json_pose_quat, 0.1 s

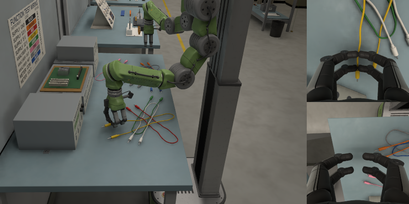R 250 -545 94, 0 0 -100, -1 100 0, 20, tips 18 -18 131, 18 18 130, -18 18 130, -18 -18 130. L 424 309 27, -1 1 -100, -54 84 1, 0, tips 19 7 131, 18 -6 131, -18 -8 130, -18 8 130. Base. Camera 354 1445 781, -7 -87 -49, -100 5 5
{"right": {"position": [0.250, -0.545, 0.094], "rotation": [0.002, 0.004, -1.000, 0.000], "gripper": 0.020, "thumb": [0.018, -0.018, 0.131], "index": [0.018, 0.018, 0.130], "middle": [-0.018, 0.018, 0.130], "ring": [-0.018, -0.018, 0.130]}, "left": {"position": [0.424, 0.309, 0.027], "rotation": [0.002, 0.283, -0.959, -0.004], "gripper": 0.000, "thumb": [0.019, 0.007, 0.131], "index": [0.018, -0.006, 0.131], "middle": [-0.018, -0.008, 0.130], "ring": [-0.018, 0.008, 0.130]}, "base": [0.000, 0.000, 0.000]}

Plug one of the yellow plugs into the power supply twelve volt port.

{"right": {"position": [0.250, -0.544, 0.094]}, "left": {"position": [0.425, 0.308, 0.035], "rotation": [0.003, 0.266, -0.964, -0.004], "thumb": [0.019, -0.004, 0.124], "index": [0.018, 0.010, 0.120], "middle": [-0.018, 0.005, 0.121], "ring": [-0.018, -0.007, 0.121]}}
